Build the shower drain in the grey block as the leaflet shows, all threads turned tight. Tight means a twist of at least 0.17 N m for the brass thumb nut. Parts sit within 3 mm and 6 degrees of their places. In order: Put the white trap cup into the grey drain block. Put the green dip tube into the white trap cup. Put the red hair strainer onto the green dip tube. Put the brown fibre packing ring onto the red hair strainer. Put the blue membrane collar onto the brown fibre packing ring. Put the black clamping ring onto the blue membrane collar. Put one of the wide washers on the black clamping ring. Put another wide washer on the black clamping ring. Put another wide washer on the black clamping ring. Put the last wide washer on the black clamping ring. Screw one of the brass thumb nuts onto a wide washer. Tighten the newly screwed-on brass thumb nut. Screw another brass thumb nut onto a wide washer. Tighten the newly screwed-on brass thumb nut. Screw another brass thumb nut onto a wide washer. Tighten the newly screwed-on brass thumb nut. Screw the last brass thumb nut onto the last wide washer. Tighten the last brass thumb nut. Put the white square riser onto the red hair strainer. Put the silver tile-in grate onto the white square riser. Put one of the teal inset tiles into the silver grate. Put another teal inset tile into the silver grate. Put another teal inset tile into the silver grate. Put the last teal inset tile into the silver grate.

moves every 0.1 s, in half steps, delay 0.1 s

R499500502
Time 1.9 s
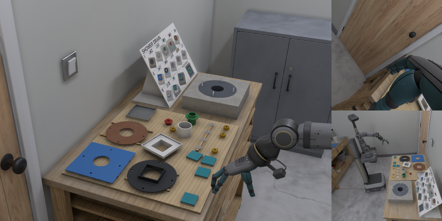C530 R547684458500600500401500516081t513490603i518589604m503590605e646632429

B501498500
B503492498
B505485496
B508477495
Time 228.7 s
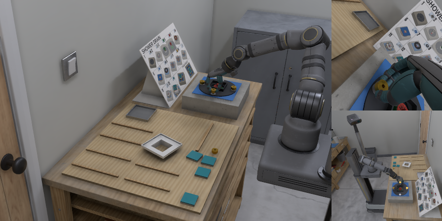C530 R558712661500600499407500538018t512524604i518554605m504553605e641634611

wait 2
Rt502507498i499495498m500498499
R497500497t500502500i500499500m500499500
R495500491t500499500i500501500m500501500
R495500487t500499500i500501500m500502500
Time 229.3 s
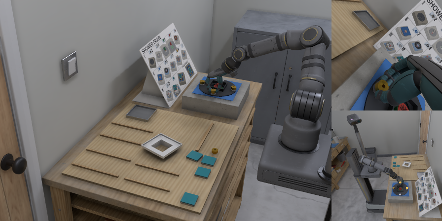C530 R558713661500600500407500538019t512523605i518555605m504554605e641634612

R494500478t501498500i500502500m500502500
R497500471t501498500i500503500m500502500
R515500465t501494500i500507500m500506499
R532498466t500489500i500512500m500513499
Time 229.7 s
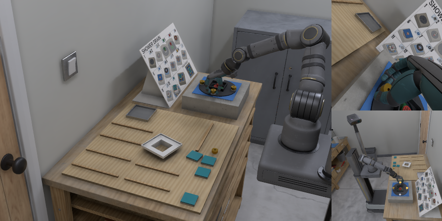C530 R557713657500600500407500538025t512521605i518558605m504559606e640632610

R540500493t500490500i500510500m500512498
R537500526m500509499
R531500555
R527500568
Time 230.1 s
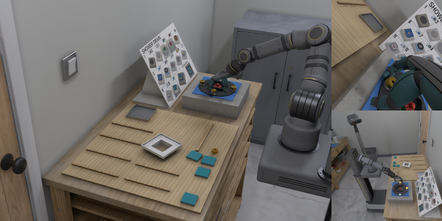C530 R563713656499600499407500537050t512511605i518568605m506579605e645631608

R502500562m498491500
R472500540i496491500m499493500
R446500484i497491500m500495500
R448500434i499497500
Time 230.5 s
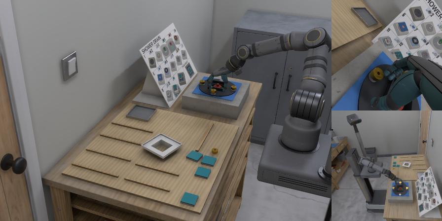C530 R562713665500600499407500537048t512510605i518569605m504571605e644636612

R485500424i501500500m500498501
R526500444i501501500
R543500490500500500500e539500486
R539500530
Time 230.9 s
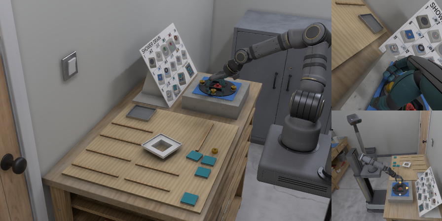C530 R560713654500600500407500538046t512510605i518568605m504569606e642630608

R532500557
R528500571m498494499
R502502562m497488498
R473502538i497491500m498491498
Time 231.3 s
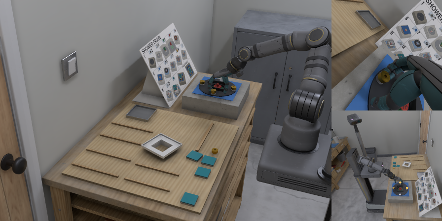C530 R564712662500600500407500537051t512510605i520577605m504571606e646634610

R447500482i498492500m499499500
R448500434i499498500
R485500424
R525500446i500501500m501501500
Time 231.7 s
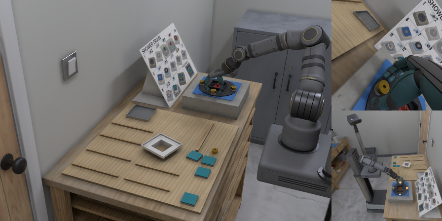C530 R557713658500600500407500537045t512510605i517567605m503568605e641634611

R543500490
R539500530
R533500555
R528500571m498494500
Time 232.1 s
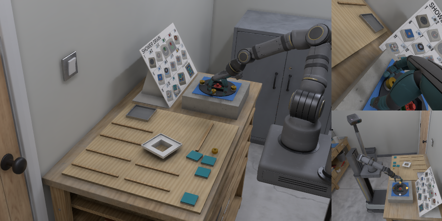C530 R562713656499600500407500537050t512510605i517568605m507576606e645631608

R504502562i500499500m498488499
R473502538i498491500m498491499
R447500482i499493500m499499500e465492507
R448500434i500498500
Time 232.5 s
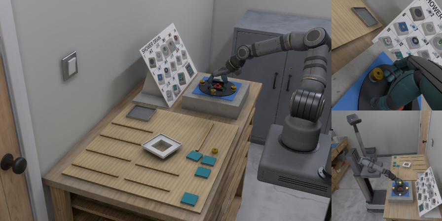C530 R563713665500600499407500537046t512510605i518570605m504567605e644636612

R485500422
R526500444i500501500m500501500
R543500490m500501500
R539500530
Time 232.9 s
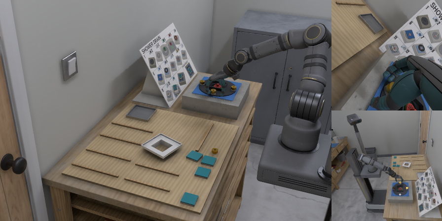C530 R560713654500600500407500538046t512510605i518568605m503568605e642630608

R532500557
R528500571m498494499
R504502562m498488499
R473502538i498491500m499491499
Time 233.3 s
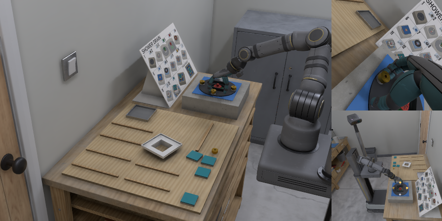C530 R564713662500600500407500537051t512510605i519577605m504571605e646634610

R446500484i499492500m499499500
R447500436i500498500
R485500424
R526500444i500501500m500501500
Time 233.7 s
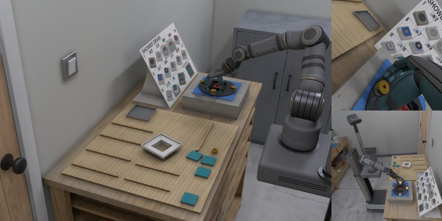C530 R557713659500600500407500537045t512510605i518567605m503568605e641634612

R543500490
R539500530
R533500555e530536521
R531500570
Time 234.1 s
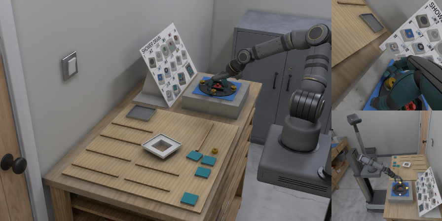C530 R562713656499600500407500537050t512510605i518568605m506577606e645631608

R504502562m498488499
R473502538i497491501
R447500482i498492500m500498500
R448500434i500498500m500501500
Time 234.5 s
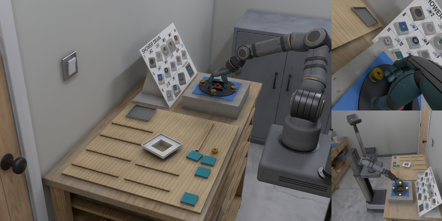C530 R562713665500600499407500537046t512510605i518569605m503567605e645637613

R485500424
R525500446
R543500490i500501500
R539500530
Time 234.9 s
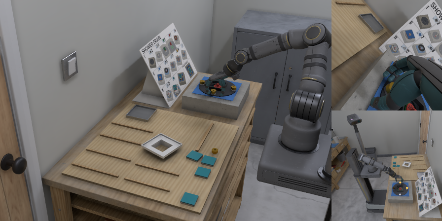C530 R560713654500600500407500538046t512510605i518568605m503568605e642630608

R532500557m500498500
R528500571
R504502562m498489500
R473502538i497491501m499492500
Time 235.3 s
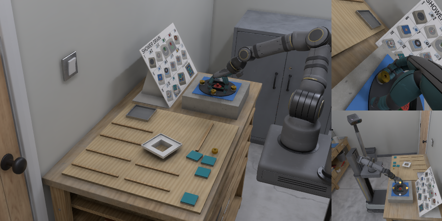C530 R564713662500600500407500537051t512510605i519576605m504571605e646634610

R447500482i499492500m499498500
R448500434i500498500m500501500e468466482
R485500422m500502500
R526500444
